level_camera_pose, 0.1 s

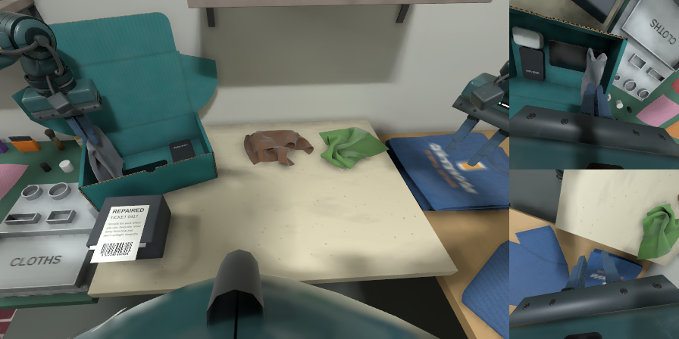R 372 305 316, -1 100 1, -60 -1 80, 28. L -360 356 413, 0 100 0, -93 0 -37, 3. Base. Head -3 48. Camera 499, 0 74 67, 100 0 0
R593576329499600501440499580028 L410589353500600500407500463003 B500500500 E500500

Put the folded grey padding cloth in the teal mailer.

L411590354498600499407498462001
